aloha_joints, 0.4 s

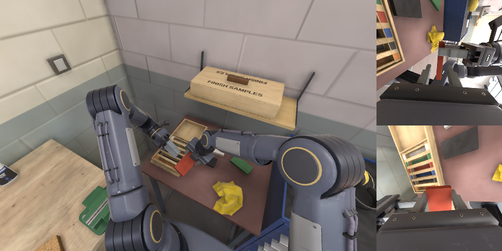R joints -42 58 3 86 -4 30 56, 415 226 153, 7 41 -91, -15 -89 -42, 57. L joints 33 40 -9 89 31 91 -60, 388 294 176, -15 -90 -42, -7 -41 91, 40. Torso joints 580. Base. Camera 45 42 776, 62 34 -70, 48 -88 0
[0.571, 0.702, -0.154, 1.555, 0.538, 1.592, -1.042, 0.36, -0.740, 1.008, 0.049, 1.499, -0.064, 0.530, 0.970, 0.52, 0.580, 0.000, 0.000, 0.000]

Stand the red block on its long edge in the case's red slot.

[0.537, 0.704, -0.133, 1.673, 0.563, 1.464, -1.069, 0.00, -0.740, 1.008, 0.049, 1.498, -0.064, 0.530, 0.970, 0.43, 0.580, 0.000, 0.000, 0.000]
